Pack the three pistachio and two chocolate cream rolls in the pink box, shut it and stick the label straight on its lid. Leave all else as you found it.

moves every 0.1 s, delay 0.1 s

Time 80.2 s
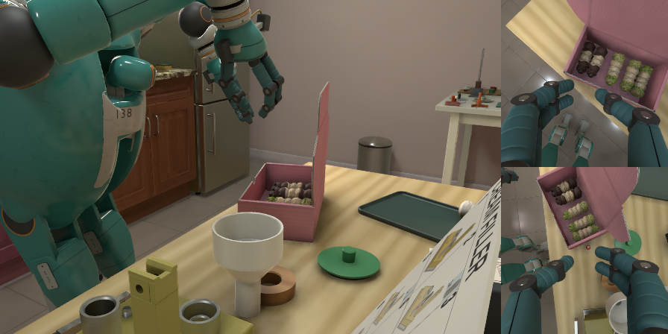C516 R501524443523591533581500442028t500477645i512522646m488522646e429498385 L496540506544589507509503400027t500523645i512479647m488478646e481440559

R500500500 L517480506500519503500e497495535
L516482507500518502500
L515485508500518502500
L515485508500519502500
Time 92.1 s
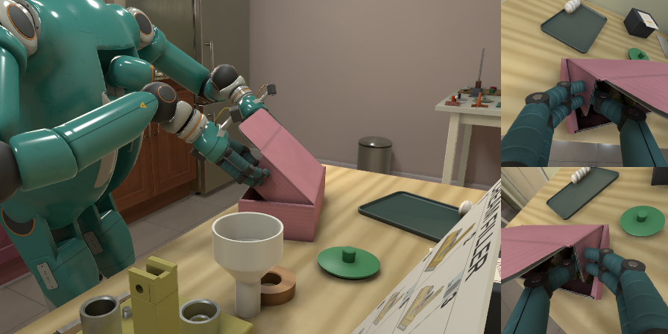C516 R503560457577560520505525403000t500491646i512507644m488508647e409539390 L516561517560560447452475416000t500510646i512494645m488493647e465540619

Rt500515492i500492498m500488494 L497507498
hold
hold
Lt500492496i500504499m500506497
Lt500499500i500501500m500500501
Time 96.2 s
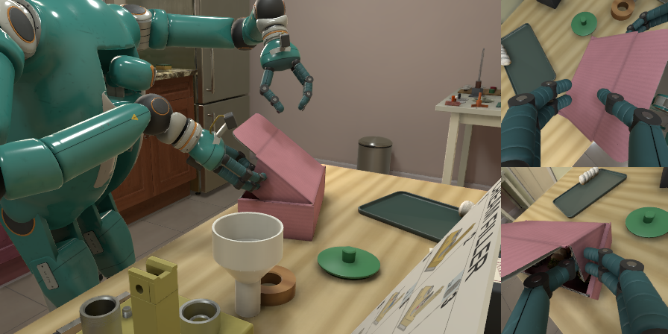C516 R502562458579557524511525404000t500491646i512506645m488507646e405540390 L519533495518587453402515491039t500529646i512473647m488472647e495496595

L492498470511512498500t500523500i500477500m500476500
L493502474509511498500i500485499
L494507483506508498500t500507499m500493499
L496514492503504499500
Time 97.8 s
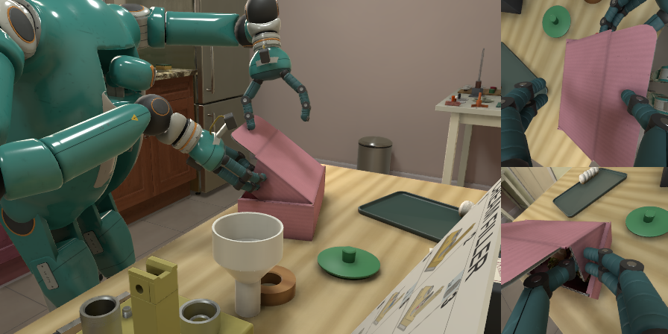C516 R501562458578557524511525404000t500490646i512506645m488508647e405540390 L511539484513593466404520518099t500558645i512442646m488442646e499495578

Rt500498500i500503501m500503500 L500501500
Rt500498500i500505501m500504500
Rt500493499i500510501m500508500 Lt500502500
Rt500489499i500514501m500511500
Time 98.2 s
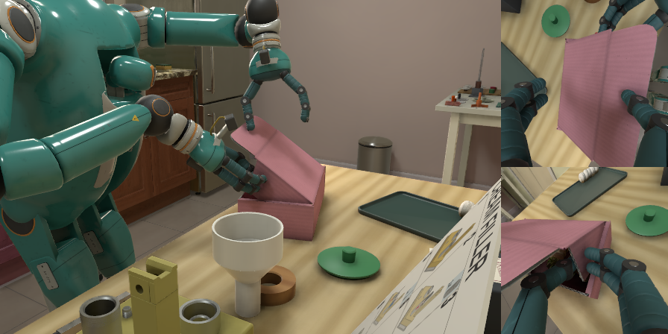C516 R502563458578558524511525404006t500487646i512509645m488511647e405540390 L511539484513593466404520518099t500558645i512442646m488442646e499495578

Rt500492499i500510501
hold
Rt500499500
R496497500
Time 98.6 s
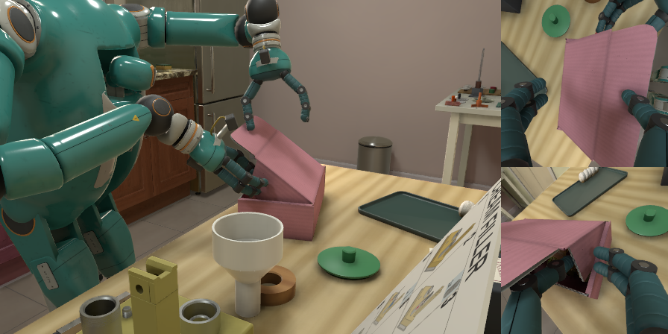C516 R502563458578558524511525404025t500478645i512520646m488520647e405540390 L511539484513593466404520518100t500559646i512442646m488442646e499495578

R489492501i500501500
R484488501
R483486501 Lt500502500
R484489496502500499500e483501497
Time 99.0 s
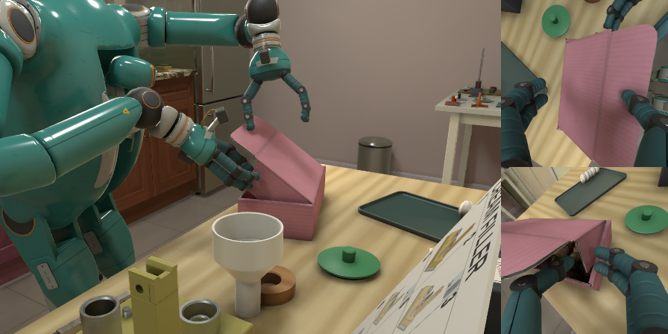C516 R496559458578558524511525404026t500478645i512521646m488521647e403539389 L511539484513593466404520518100t500559646i512442646m488442646e499495578

R487494485505500499500e470499494 Le500497501
R490496475507500502500e470482485
R494493470507500507500e480461477
R498492472508499512500e493454478 L497506500500500501500
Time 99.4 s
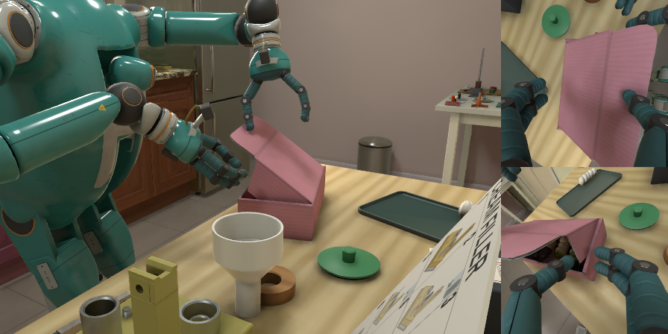C516 R491556451577558528510532406026t500478645i512521646m488521647e393535385 L511539484513593466404520518100t500560646i512442646m488442646e499494578

R503490477507499515500 L492515501500501502500
R507492483507499517500 L488524503500501503500t500501499
R512493488507498517500 L488525503501501502500t500500499
R515497492506498517500 L489527503501501503500
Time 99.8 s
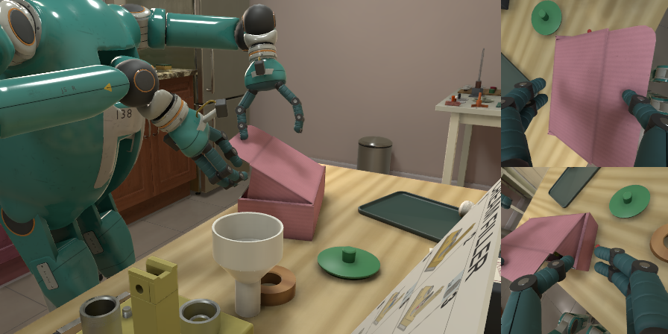C516 R493552441559571538502545411026t500478645i512521646m488521647e397516377 L507547485509594467403516519100t500559645i512442646m488442646e499499579

R517498495506499518500 L490528502501501504500
R518499497507499518500 L491528502501501504500t500501500
R519499497507498517500 L492529501501502504500
R519500497506498516500 L494527500501502504500
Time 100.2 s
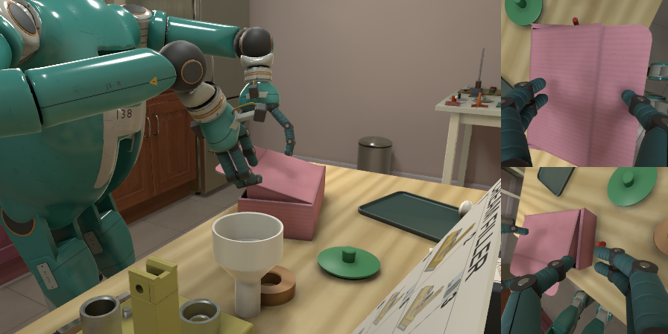C516 R500551440540579546493553415026t500478645i512521646m488521647e408515379 L503558486503595468403511521099t500559645i512442646m488442646e498504579

R519500498506499517500 L495524501501501504500
R516500498505499515500 L497517501501501503500
R513500498504499511500
R508500499502500506500 Lt500501501
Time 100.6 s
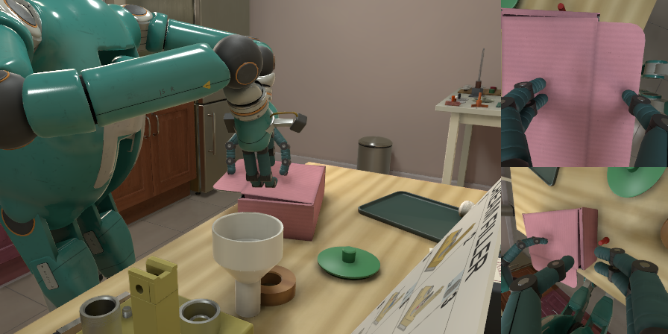C516 R507551439520582554482557420026t500478645i512521646m488521647e423516385 L501567486497595469403505523100t500559645i512442646m488442646e497510579

R502500500501500502500
hold
hold
hold
R512501504
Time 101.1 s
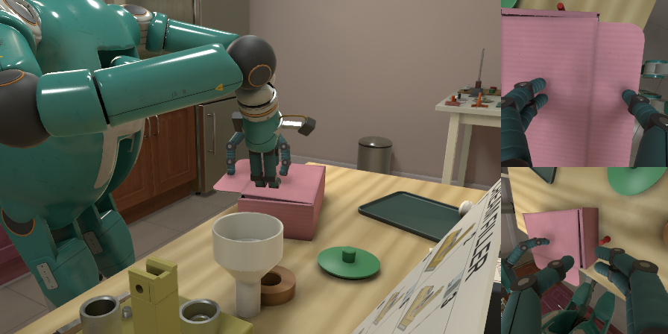C516 R508551439517582555480558421026t500478645i512521646m488521647e427516387 L501567486498595469403505523100t500560646i512442646m488442646e497510579

R524502509
R530505520499501499500 L500501500
R532508529499502499500
R533510534500502499500 Lt500499499
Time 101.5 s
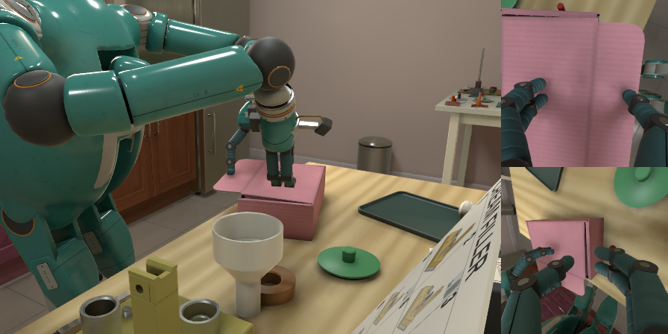C516 R516553444517582555480557421026t500478645i512521646m488521647e435517392 L501567486498595469403505523101t500560646i512442646m488442646e497510579

R533509535
R533510535
R532512535499500499500
R530515536
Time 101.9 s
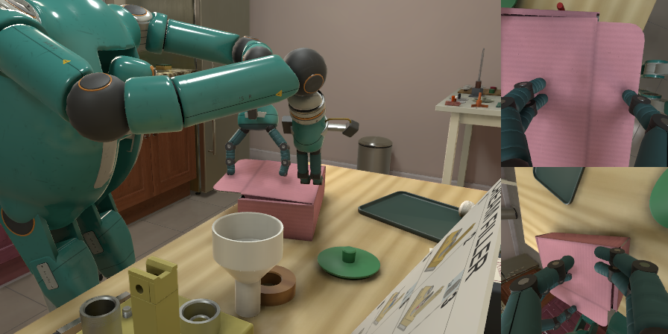C516 R531557459518582555479558421026t500478645i512521646m488521647e449519406 L501567486498595469403505523100t500560645i512442646m488442646e497510579

R528516536
R526519537500499500500
R523521536
R516523533 Lt500499501
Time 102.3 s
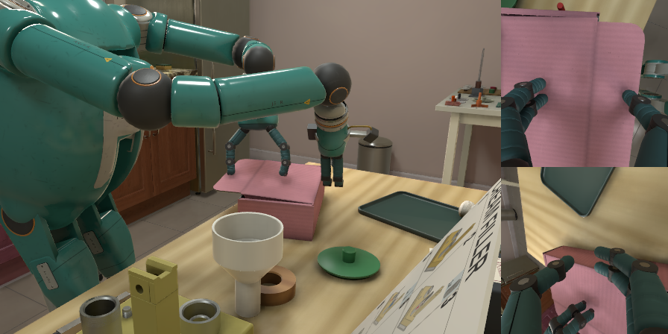C516 R545566477517582555480557420026t500478645i512521646m488521647e463518430 L501567486498595469403505523100t500560645i512442646m488442646e497510579

R507524527
R501519518e502503516
R498513512e499503506 L500501499
R495507508 L498506498499499499500
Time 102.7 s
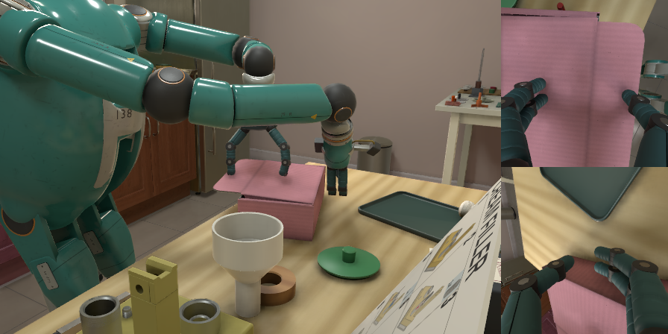C516 R547574488517582555480557420026t500478645i512521646m488521647e465519438 L501567486498595469403505523100t500559646i512442646m488442646e497510579

R492507507 L497512499499499498500
R495502503 L498511500499498496500
R498500501 L499509500498497493500
L500510501498497489500
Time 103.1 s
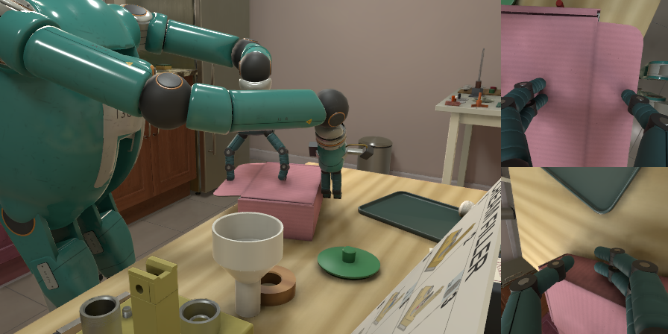C516 R545576491518582554480557420026t500478645i512521646m488521647e463522437 L500570485501595468403508521100t500559646i512442646m488442646e496512579

L502511502497496487500
L504512502497495486500
L506512501497495486500t500499500
L507510500497496488500m500500501
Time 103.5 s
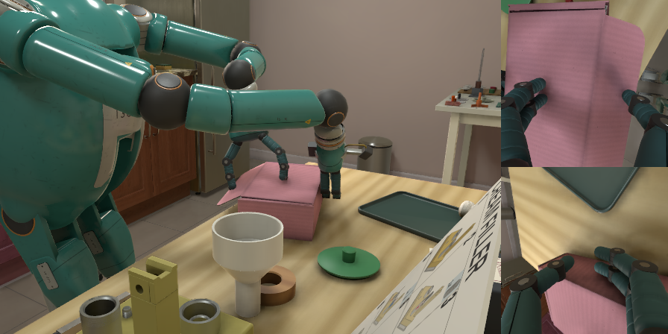C516 R545576491517582555480557420026t500478645i512521646m488521647e463522437 L501573486519591464405526515101t500560646i512442646m488442646e495514581

L507506500498496491500t500503500i500496500m500496501
L500498502t500504500
L492490504500499497500t500505500m500497500
L487484505500498498500
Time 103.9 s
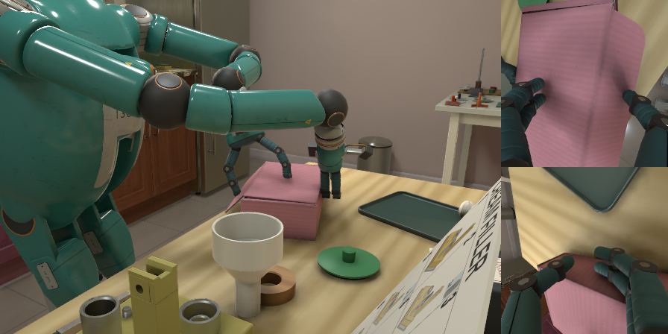C516 R545576491517582555480557420026t500478645i512521646m488521647e463522437 L503573486531587463408537510105t500561645i512439646m488439647e495516582

L487481507500495498500t500506500i500497500m500498500
L488478508500490499500t500509499i500493500m500494499
L489478509500486499500t500506500i500497500m500497500
L491481509501484499500t500510499i500491500m500490500
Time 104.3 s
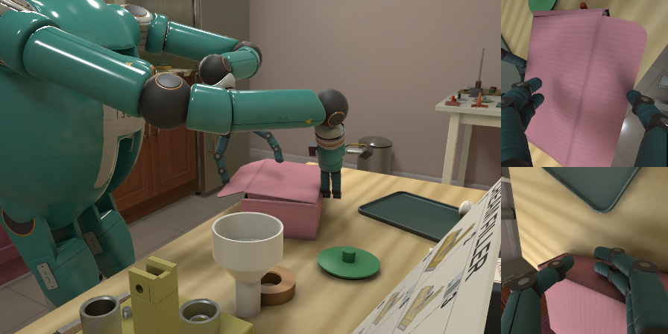C516 R545576491518582555480557420026t500478645i512521646m488521647e463522437 L497565489536587465408539502114t500567645i512436647m488436647e496513582

L493483509501484500500t500505501i500493500
L495486509500484500500
L497488510500483500500i500498500
L497489509500483500500e503491488
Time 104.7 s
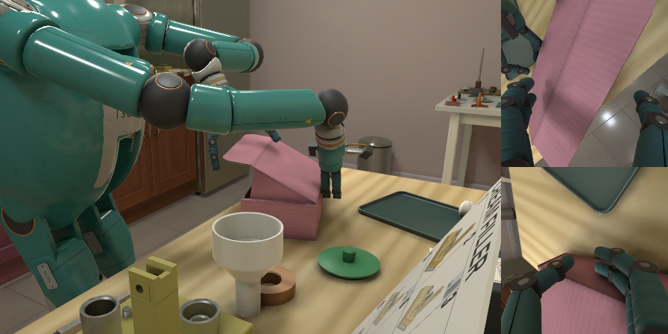C516 R545576490518582555480557420026t500478645i512521646m488521647e463522437 L494557493544587476410540480126t500576645i512427646m488426647e496512577

L498490507500485500500e504483489
L499492506500488500500e503484491
L499495504500491500500e502489494
L499498503500495500500e501494496
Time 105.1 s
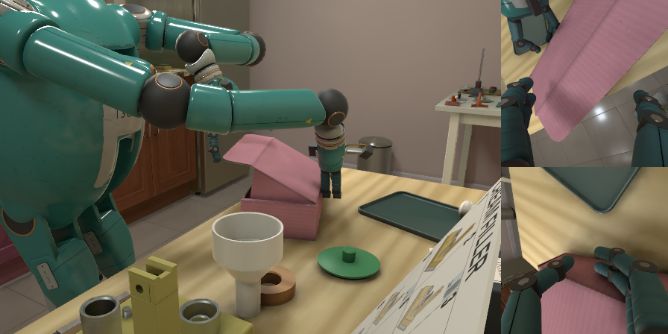C516 R545576490518582555480557420026t500478645i512521646m488521647e463522437 L494553497548586486417540460126t500575646i512426646m488426647e498506573

hold
hold
hold
L510500498500499500500
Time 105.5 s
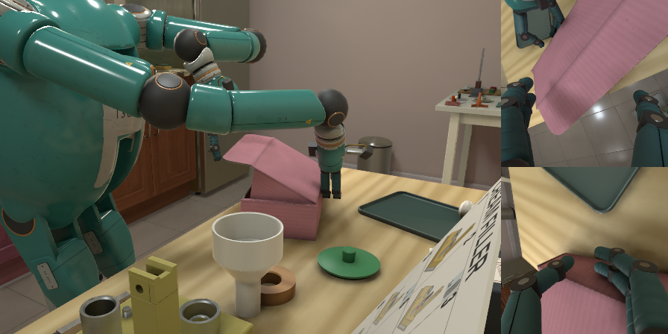C516 R545576491517582555480557420026t500478645i512521646m488521647e463522437 L493552498549586488419540457126t500575646i512426646m488426647e498505572

L519502497
L519509497
L515516498
L514517498
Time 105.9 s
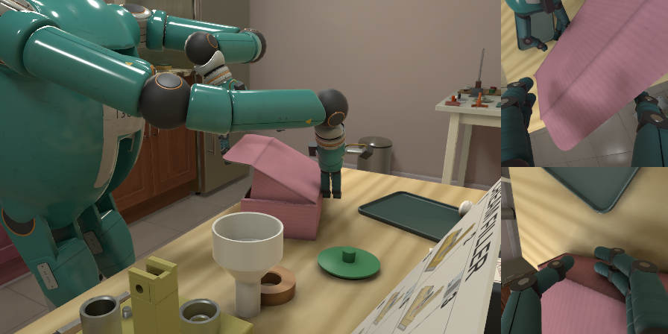C516 R545576490518582555480557420026t500478645i512521646m488521647e463522437 L500555497549586488420540456126t500575646i512426646m488426647e498505573

L514516497
L517511496500500500500
L522507495
L525503495t500497501
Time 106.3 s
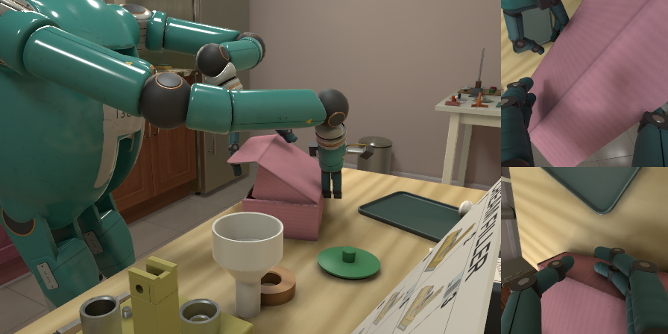C516 R545576490518582555481557420026t500478645i512521646m488521647e463522437 L506561495548587488419539457126t500578645i512426646m488426647e498507574

L526502495
L526500495t500496501
L525499495
L523499495t500497501
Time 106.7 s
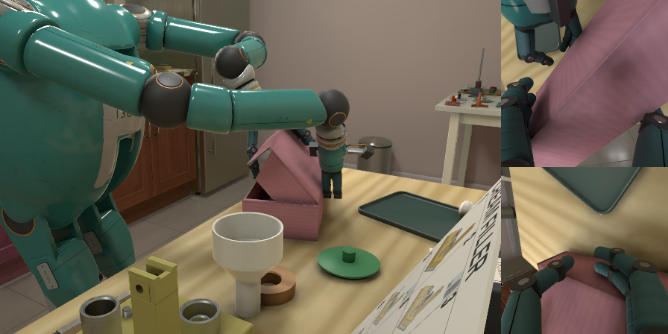C516 R545576490517582555481557420026t500478645i512521646m488521647e464521437 L517561493548587488419539456126t500576645i512426646m488426647e498507574

L518500497
L500497501
L482494505m500502500
L471489507t500497502
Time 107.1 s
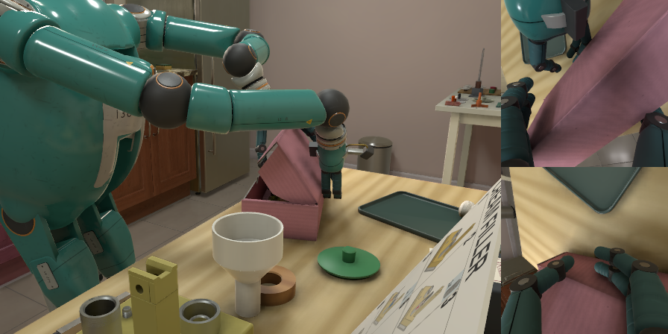C516 R545576491517582555481557420026t500478645i512521646m488521647e464521437 L519560492549587489419540457126t500575645i512426646m488425646e498505573

Rm500501500 L467484507t500498502
L467479507
L471472506t500501499m500499500
L484464503t500502499
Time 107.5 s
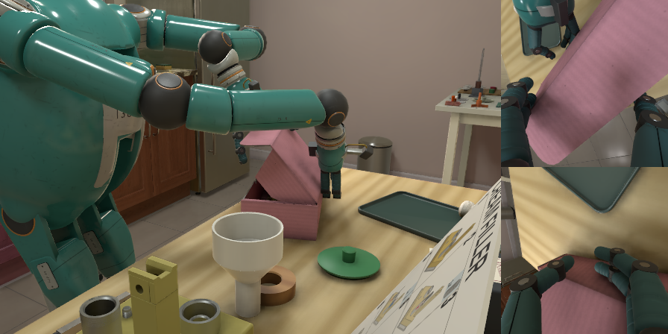C516 R545576491517582555480557420026t500478645i512521646m488521647e463522437 L506552495549586488420540456126t500573647i512426646m488426646e498503574

L499460500
L510466497
Rm500499500 L515476496
L511487497
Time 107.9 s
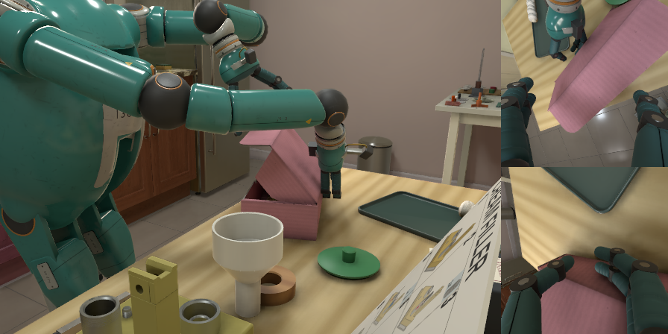C516 R545576490518582555480557420027t500478645i512521646m488521647e463522437 L506536495549586489420540456126t500575646i512426646m488426646e499494573

hold
hold
hold
Rm500501500 L511502498500498500500
L520505496
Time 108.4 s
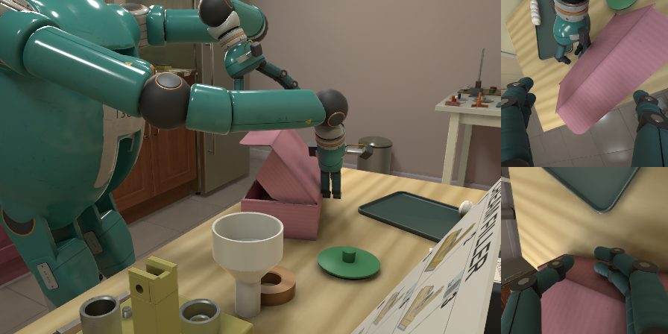C516 R545576490517582555480557420026t500478645i512521646m488521647e463522437 L508534495549587489420540456126t500575646i512426646m488426646e499492573

L513511497500498500500e500510499
L502516499
L495519501
L493521502
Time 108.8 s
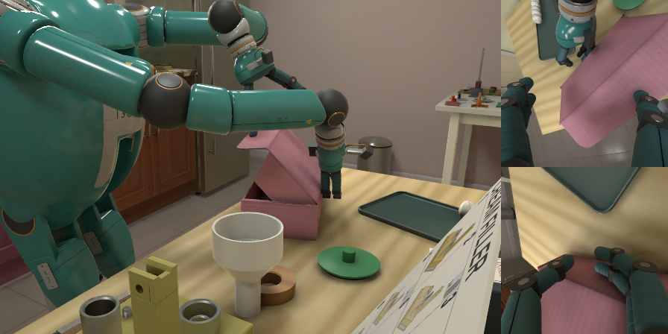C516 R545576490517582555480557420027t500478645i512521646m488521647e463522437 L513539494549587490421539454126t500575646i512426646m488426646e499495573

L495523501
L499523500t500499500
Rm500499500 L508518498
L515514497
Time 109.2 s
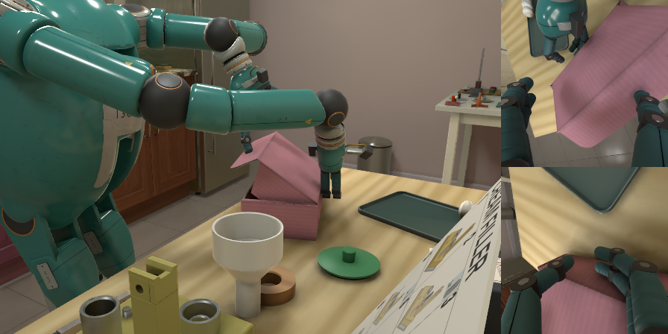C516 R545576491518582555480557420027t500478645i512521646m488521647e463522437 L511548494549587490421539454126t500576645i512426646m488426646e499500573

L517508497500500498500t500497501
L515504498499500496500t500495502
L510502499499499496500t500493503
Lt500492503
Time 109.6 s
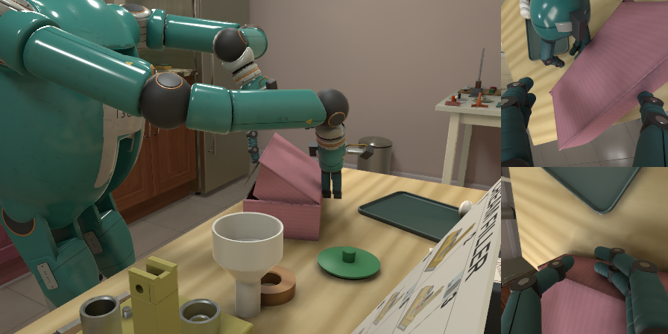C516 R545576490517582555481557420026t500478645i512521646m488521647e463522437 L516552493550586489421540454126t500580643i512426646m488426646e498502574

Lt500491504
Lt500490504
Rm500501500 Lt500489504
Lt500489504
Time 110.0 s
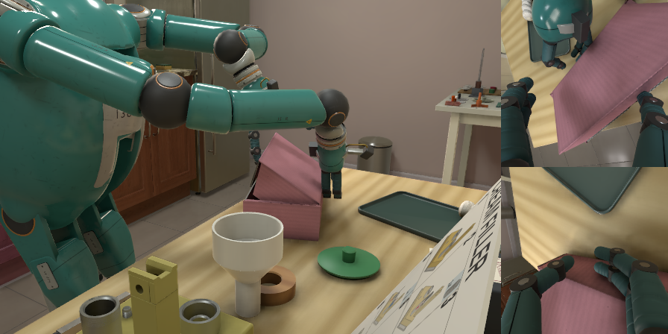C516 R545576490517582555481557420026t500478645i512521646m488520647e464522437 L517553493551585489421541454126t500579644i512426646m488426646e498502574

Lt500489504
Lt500490504
hold
Lt500490504
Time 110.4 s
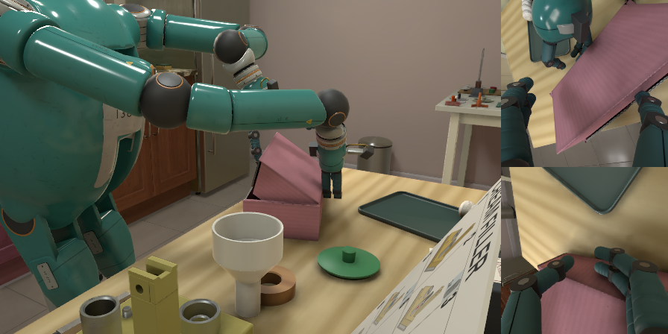C516 R545576490517582555481557420026t500478645i512521646m488521647e464521437 L517553493551585488421541454126t500576645i512426646m488426646e498502574

Lt500490504
hold
hold
hold
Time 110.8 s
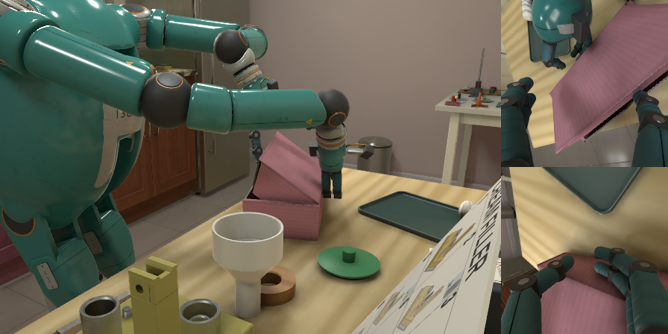C516 R545576490517582555481557420026t500478645i512521646m488521647e464521437 L517553493551585488421541454126t500574646i512426646m488426646e498502574

Lt500492503
Lt500493503
L503504501500499498500
L504510500500498496500
